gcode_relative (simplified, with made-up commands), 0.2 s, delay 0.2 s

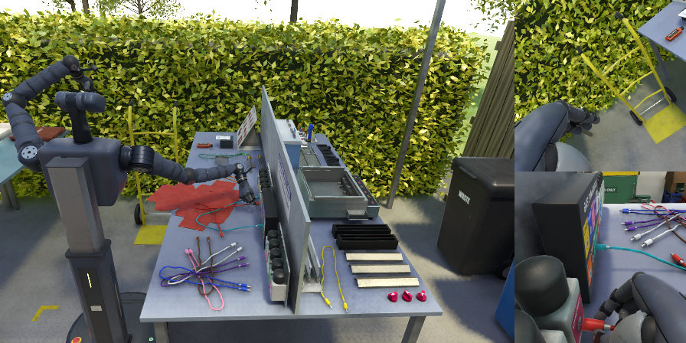R 306 -755 68, -14 -59 -79, -97 23 1, 0, tips 11 42 121, 15 64 126, 7 45 63, -10 42 57, -22 41 51. L 529 148 589, 0 -1 -100, -100 0 0, 96, tips 15 12 123, 21 -106 124, 4 -106 125, -13 -107 122, -28 -104 102. Base. Camera -1310 -634 1081, 89 -7 -45, -6 -100 4

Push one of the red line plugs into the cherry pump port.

T1 G91 G1 X0.4 Y-0.5 Z-0.1
